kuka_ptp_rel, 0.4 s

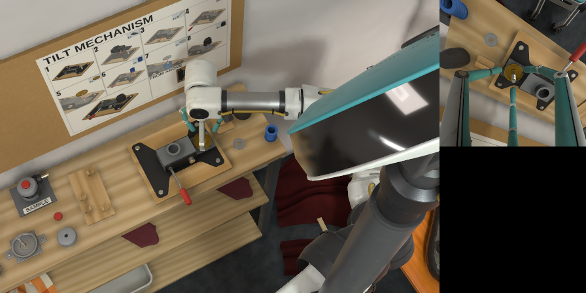R joints 59 40 -71 94 66 -89 -29, 600 -220 77, 1 0 -100, 17 98 0, 57, tips 0 -35 199, 30 18 199, -30 18 199. Torso joints 433. Base. Camera -82 255 1610, 36 -28 -89, -62 -79 0

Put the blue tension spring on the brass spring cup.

PTP_REL {A1 -1.24, A2 8.85, A3 2.30, A4 7.09, A5 2.45, A6 -0.37, A7 -1.77}
GRIP(44.2)
SET_thumb({thumb_x 0.0, thumb_y 7.3, thumb_z -1.2})
SET_index({index_x -8.2, index_y -5.2, index_z -0.9})
SET_middle({middle_x 8.1, middle_y -5.3, middle_z -1.0})
